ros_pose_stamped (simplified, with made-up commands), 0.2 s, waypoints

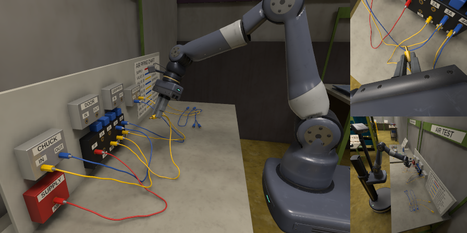R 564 -29 193, 31 39 -87, 78 -63 0, 13. Base. Camera 343 639 458, 21 -91 -37, -97 -22 0
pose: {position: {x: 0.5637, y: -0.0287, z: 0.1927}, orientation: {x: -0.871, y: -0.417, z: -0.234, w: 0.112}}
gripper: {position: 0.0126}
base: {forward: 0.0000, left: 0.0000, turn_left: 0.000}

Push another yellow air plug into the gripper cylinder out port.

pose: {position: {x: 0.6016, y: -0.0567, z: 0.2125}, orientation: {x: -0.933, y: -0.252, z: -0.249, w: 0.066}}
gripper: {position: 0.0000}
base: {forward: -0.0001, left: 0.0000, turn_left: 0.000}
